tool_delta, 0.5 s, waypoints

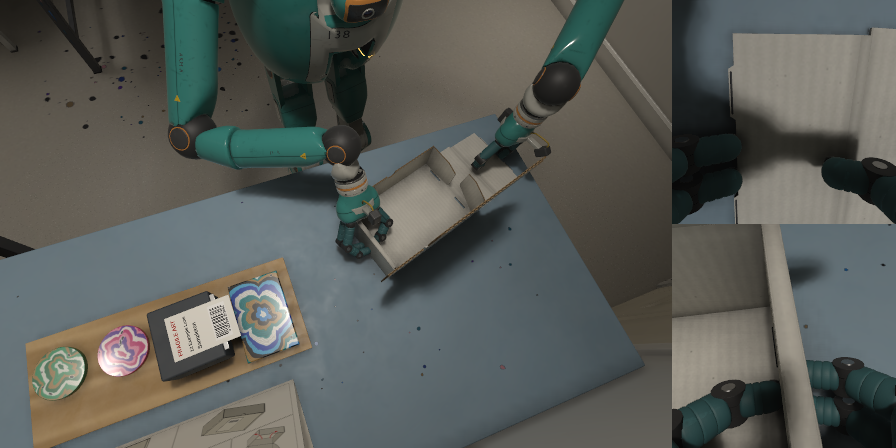R 104 726 212, 31 77 -57, -86 -3 -51, 5, tips 0 -9 128, 12 13 131, -12 14 131. L 390 734 436, -10 99 -8, -81 -13 -58, 46, tips 0 31 129, 12 -33 132, -12 -33 132. Base. Camera 742, 4 94 34, 100 -4 0

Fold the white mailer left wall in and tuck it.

R499500501500500500495t500505497i500495498m500494497 L500526462497500500485t500500500i500506498m500505498 B500500500
